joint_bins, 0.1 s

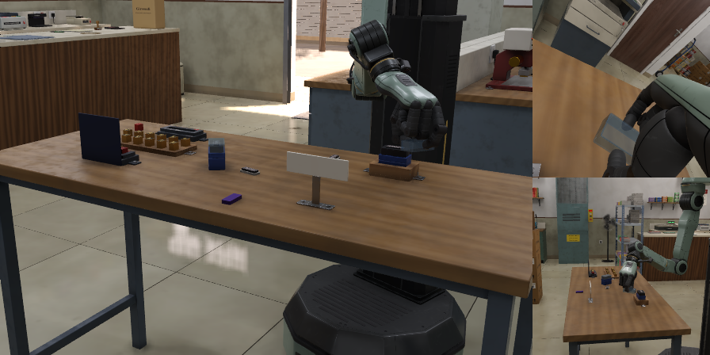R joints -38 6 114 28 -83 -39, 405 394 88, 7 13 -99, 14 98 14, 19, tips 23 30 129, 23 81 130, 8 54 76, -14 51 67. Torso joints 651. Base. Camera 1446 1113 403, -63 -72 -29, -75 66 1

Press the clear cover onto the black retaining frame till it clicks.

126 120 138 118 134 143 7 128 128 128 128 128 128 128 128 128 128 128 128 128 128 128 128
